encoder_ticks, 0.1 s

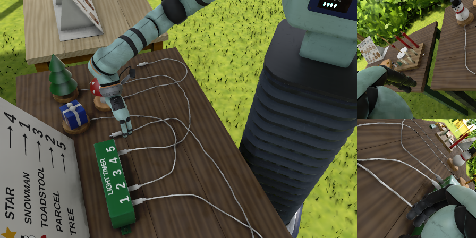R joints -1 48 5 74 106 -78 -50, 360 -483 71, 0 0 -100, 69 72 0, 22, tips 13 23 104, 20 57 105, 6 57 105. L joints 22 -7 6 136 64 -162 67, 393 208 309, 0 0 -100, -100 0 0, 81, tips 13 10 103, 18 -89 104, 3 -90 105. Torso joints 387. Base. Camera 855 -113 777, -63 -25 -74, -40 92 3
2037,2593,2102,2893,3253,1166,1479,22,13,23,104,20,57,105,6,57,105,2295,1972,2116,3593,2778,203,2806,81,13,10,103,18,-89,104,3,-90,105,387,0,0,2048

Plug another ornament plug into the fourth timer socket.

2023,2604,2127,2838,3305,1129,1400,22,13,23,104,20,56,105,6,57,105,2296,1975,2116,3591,2778,206,2805,81,13,10,103,18,-89,104,3,-90,105,387,0,0,2048
